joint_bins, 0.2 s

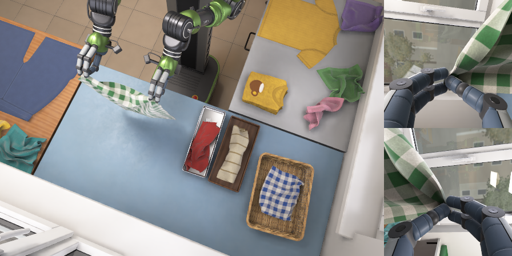R joints -20 -8 133 -14 -82 17, 560 -125 506, 100 0 -8, 8 -1 100, 0, tips 0 -6 142, 12 6 144, -12 6 144. L joints -20 -9 134 -14 -82 16, 558 127 507, 100 0 -8, -8 0 -100, 0, tips 0 5 142, 12 -8 144, -12 -7 144. Torso joints 833. Base. Camera 780 332 1268, -22 -7 -97, -35 94 1

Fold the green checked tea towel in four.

128 128 128 128 128 128 0 128 128 128 128 128 128 128 128 128 128 128 128 128 128 128 0 128 128 128 128 128 128 128 128 128 128 126 128 128
